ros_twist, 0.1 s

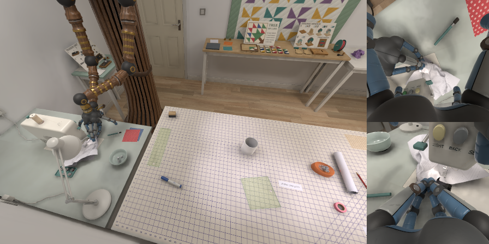R 714 -29 827, 84 36 -41, 1 -76 -65, 0, tips 0 -8 183, 11 0 184, -3 9 183, -14 1 182. L 661 38 919, 2 -5 -100, -36 93 -5, 195, tips 0 137 159, 138 0 162, 0 -138 162, -138 0 162. Base. Camera 1219 893 1811, -63 -17 -76, -23 97 -4

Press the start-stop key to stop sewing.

right_twist: {linear: {x: 0.000, y: 0.000, z: 0.000}, angular: {x: 0.00, y: 0.00, z: 0.00}}
right_gripper: {position: 0.000}
right_thumb: {thumb_x: 0.000, thumb_y: 0.000, thumb_z: 0.000}
right_index: {index_x: 0.000, index_y: 0.000, index_z: 0.000}
right_middle: {middle_x: 0.000, middle_y: 0.000, middle_z: 0.000}
right_ring: {ring_x: 0.000, ring_y: 0.000, ring_z: 0.000}
left_twist: {linear: {x: 0.000, y: 0.000, z: 0.000}, angular: {x: 0.00, y: 0.00, z: 0.00}}
left_gripper: {position: 0.195}
left_thumb: {thumb_x: 0.000, thumb_y: 0.000, thumb_z: 0.000}
left_index: {index_x: 0.000, index_y: 0.000, index_z: 0.000}
left_middle: {middle_x: 0.000, middle_y: 0.000, middle_z: 0.000}
left_ring: {ring_x: 0.000, ring_y: 0.000, ring_z: 0.000}
cmd_vel: {linear: {x: 0.000, y: 0.000}, angular: {z: 0.00}}
